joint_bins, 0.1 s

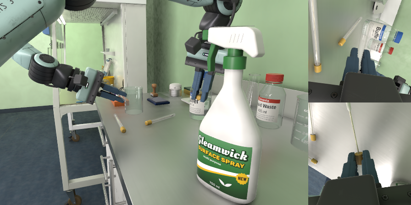R joints -7 38 -61 61 34 84 -43, 454 -415 121, 11 19 -98, -3 -98 -20, 13. L joints -2 43 38 115 21 -31 27, 454 -171 94, 64 -65 -41, 29 -29 91, 9. Torso joints 333. Camera -85 -548 240, 87 43 -25, 44 -90 -1

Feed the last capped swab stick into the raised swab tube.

120 122 132 138 121 134 111 0 128 128 128 128 128 128 128 1 128
